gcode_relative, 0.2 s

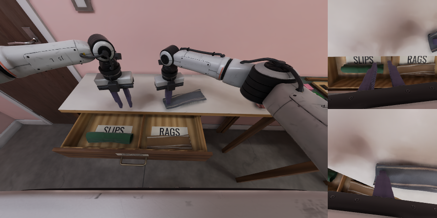R 556 -24 816, 0 0 -100, 28 -96 0, 0. L 486 185 873, 0 0 -100, 11 -99 0, 35. Base. Head 0 52. Camera 145 0 1276, 61 0 -79, 0 -100 0

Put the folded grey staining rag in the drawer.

T1 G91 G1 X0.2 Y7.2 Z0.0 A-0.3 B0.0 C-0.6 S3.6
